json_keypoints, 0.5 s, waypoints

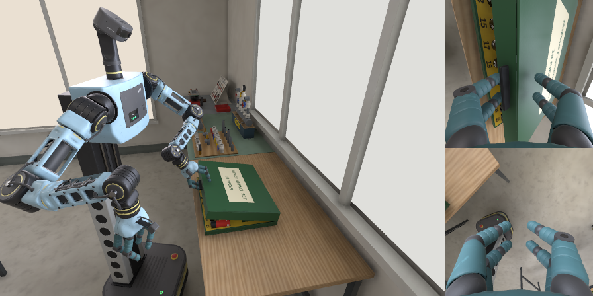R 302 -477 260, 0 0 -100, -34 -94 0, 24, tips 18 -20 131, 19 21 131, -19 20 131, -19 -20 131. L 378 39 135, 58 20 -79, 75 25 61, 49, tips 19 32 131, 19 -33 131, -19 -33 131, -19 32 131. Base. Camera 605 -919 812, -12 88 -45, 99 13 -1
{"right": {"points": [301.5, -477.8, 380.0, 309.2, -456.6, 260.0, 294.0, -498.3, 259.9], "thumb": [18.3, -19.8, 130.9], "index": [18.6, 20.8, 131.5], "middle": [-18.6, 20.0, 130.9], "ring": [-18.6, -19.7, 131.1]}, "left": {"points": [308.0, 15.0, 230.0, 403.7, 47.4, 156.6, 352.0, 30.1, 114.2], "thumb": [18.9, 32.0, 130.7], "index": [18.6, -33.2, 130.8], "middle": [-18.6, -33.1, 131.0], "ring": [-18.6, 32.1, 131.0]}, "base": [0.0, 0.0, 0.000]}

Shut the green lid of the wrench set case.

{"right": {"points": [301.6, -478.0, 379.8, 309.2, -456.8, 259.9, 294.1, -498.3, 259.7], "index": [18.6, 20.9, 131.4], "middle": [-18.6, 19.7, 131.1], "ring": [-18.6, -19.8, 131.2]}, "left": {"points": [285.5, 7.9, 163.1, 387.0, 42.1, 99.4, 341.0, 26.6, 53.2], "thumb": [18.9, 31.4, 130.7], "index": [18.6, -31.2, 130.6], "middle": [-18.6, -30.4, 131.0], "ring": [-18.6, 31.3, 130.9]}, "base": [0.1, 0.0, 0.000]}
